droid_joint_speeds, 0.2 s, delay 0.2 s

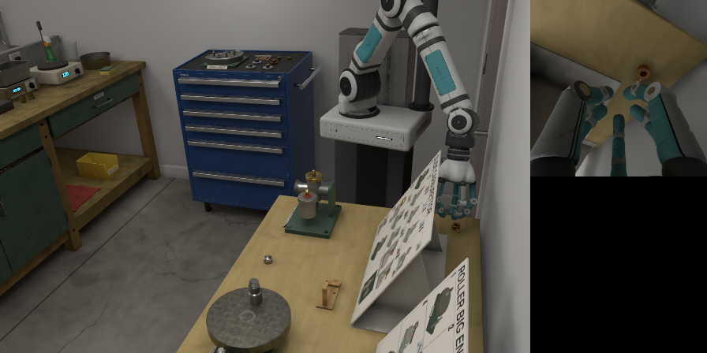R joints -57 26 115 -31 30 11, 398 413 71, 33 4 -94, 28 95 14, 35, tips 0 -25 147, 23 -8 146, 15 21 147, -15 21 147, -24 -8 147. Torso joints 675. Base. Camera 1642 635 831, -74 -49 -46, -53 85 -7

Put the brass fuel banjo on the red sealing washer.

[0.09, 0.15, -0.24, 0.80, 0.32, -1.43, 0.78, 0.000, 0.000, 0.000, 0.000, 0.000, 0.000, 0.000, 0.000, 0.000, 0.000, 0.000, 0.000, 0.000, 0.000, 0.000, 0.000, 0.000, 0.000, 0.00]
